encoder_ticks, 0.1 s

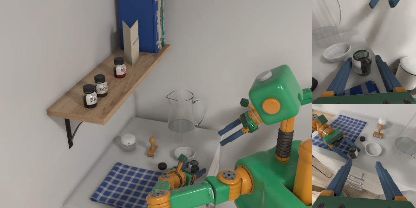R joints 149 42 -134 126 -51 19 -3, 365 7 133, 36 70 -62, 88 -47 -2, 60. L joints 91 89 -118 124 -10 19 -104, 369 120 25, 50 -81 -32, -86 -52 -3, 58. Torso joints 630. Camera -731 783 1021, 80 -36 -49, -43 -90 -2
3747,2524,524,3487,1471,2259,2012,60,3088,3058,710,3455,1931,2269,864,58,630

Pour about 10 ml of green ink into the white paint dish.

3746,2524,525,3486,1471,2259,2012,60,3088,3058,710,3455,1933,2270,863,58,630
